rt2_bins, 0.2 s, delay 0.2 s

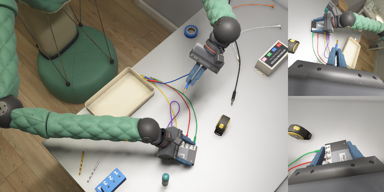R 1045 -283 38, 70 32 -64, 42 -91 1, 70. L 917 -125 229, -10 -71 -70, -92 -20 33, 7. Camera 1190 -680 1289, -30 34 -89, 78 63 -3

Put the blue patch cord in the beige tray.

0 127 128 129 128 128 128 43 121 134 151 135 112 124 255
